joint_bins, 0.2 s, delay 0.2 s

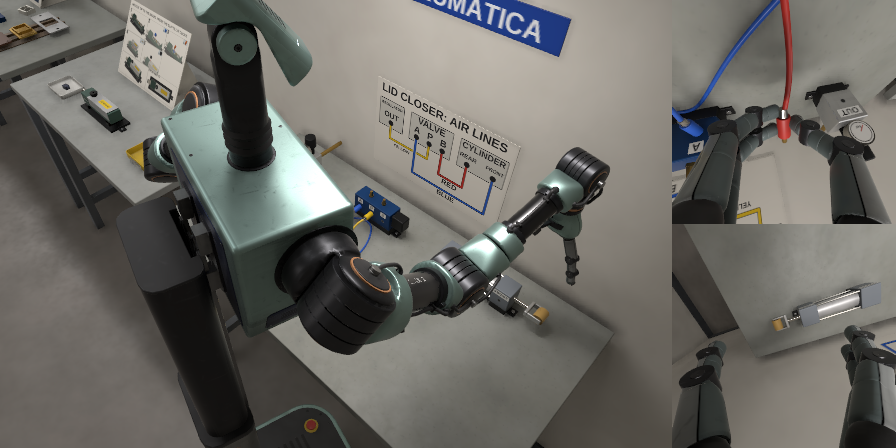R joints 48 -11 67 -8 -115 -85, 622 -144 301, 0 0 -100, 0 100 0, 126, tips 0 -75 146, 12 74 147, -12 74 147. L joints -28 41 106 3 -53 -53, 391 496 97, 48 36 -80, -24 93 28, 8, tips 0 13 144, 12 -12 146, -12 -13 146. Torso joints 930. Base. Camera -119 -566 1173, 33 60 -73, 88 -48 -1

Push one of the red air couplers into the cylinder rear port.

128 128 128 128 128 128 255 128 128 128 128 128 128 128 128 128 129 127 128 127 126 125 0 128 133 132 128 124 130 128 124 130 128 128 128 128
